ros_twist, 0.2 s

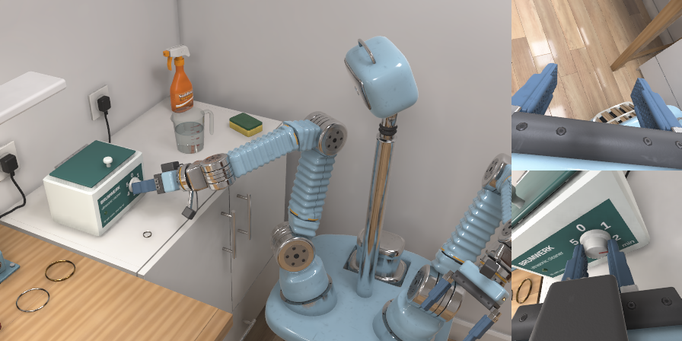R 283 -532 67, 19 -91 -37, -91 -2 -42, 29. L 352 254 30, 61 -42 -68, -48 -87 11, 94. Camera 1245 274 921, -75 -37 -55, -45 89 0

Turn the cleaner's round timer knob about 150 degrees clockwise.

right_twist: {linear: {x: -0.002, y: -0.002, z: -0.001}, angular: {x: 0.03, y: -1.01, z: 0.00}}
right_gripper: {position: 0.023}
left_twist: {linear: {x: 0.001, y: 0.002, z: -0.001}, angular: {x: 0.00, y: 0.00, z: 0.00}}
left_gripper: {position: 0.094}
